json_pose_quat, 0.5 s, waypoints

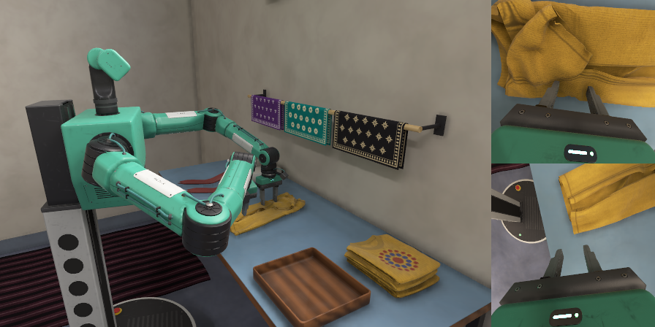R 464 -167 112, -6 25 -97, 97 25 0, 41. L 656 91 23, 0 0 -100, -95 -31 0, 55. Base. Camera 278 -1190 637, 20 93 -31, 98 -22 -3
{"right": {"position": [0.464, -0.167, 0.112], "rotation": [0.102, -0.608, -0.783, -0.081], "gripper": 0.041}, "left": {"position": [0.656, 0.091, 0.023], "rotation": [0.001, 0.810, -0.586, -0.001], "gripper": 0.055}, "base": [0.000, 0.000, 0.000]}

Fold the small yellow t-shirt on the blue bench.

{"right": {"position": [0.460, -0.155, 0.105]}, "left": {"position": [0.630, 0.087, 0.065], "rotation": [0.016, 0.807, -0.590, 0.015], "gripper": 0.047}}
